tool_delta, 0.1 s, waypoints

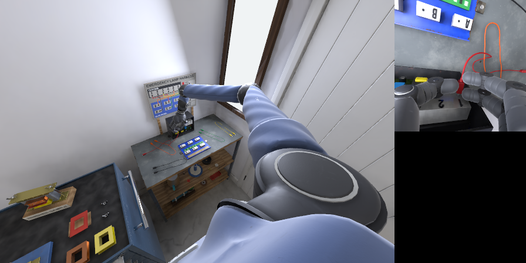R -177 737 833, -28 96 -9, -71 -27 -65, 5, tips 0 -14 159, 15 13 160, -15 14 160. Base. Head -41 41. Camera 1642, 0 67 75, 100 0 0

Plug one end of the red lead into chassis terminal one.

R493499500501496501495t500502499i500499500m500498499 B500500500 E504500
